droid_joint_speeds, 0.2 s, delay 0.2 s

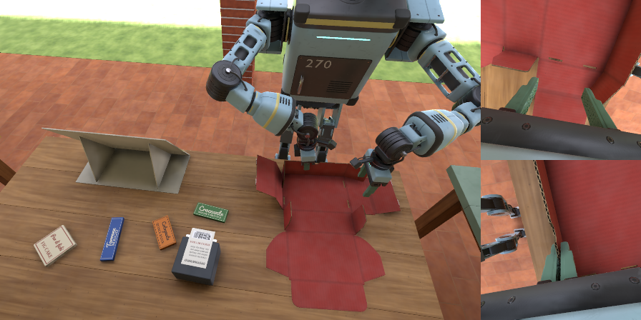R joints 101 25 -114 110 75 -57 -5, 386 -52 55, 3 18 -98, 100 7 4, 3. L joints 92 31 -89 95 78 -84 -22, 483 130 114, 0 -2 -100, -100 -5 0, 70. Torso joints 482. Base. Camera 1016 -225 867, -61 -8 -79, -13 99 0

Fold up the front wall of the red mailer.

[0.00, 0.00, 0.00, 0.00, 0.00, 0.00, 0.00, 1.00, -0.08, 0.50, -0.09, 0.98, -0.15, 0.16, 0.49, 0.99, 0.000, 0.000, 0.000, 0.00]
